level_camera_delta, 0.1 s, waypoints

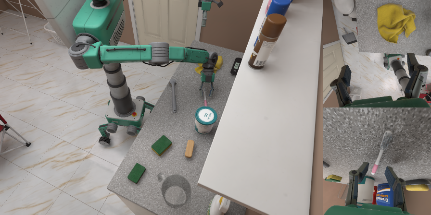R 234 995 775, -3 82 -57, 100 0 -5, 42. L 239 772 1188, 0 100 0, -16 0 -99, 116. Base. Camera 1029, -3 82 57, 100 3 0

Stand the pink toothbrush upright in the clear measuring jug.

R500521500500501500500 L500500500500500500500 B500500500
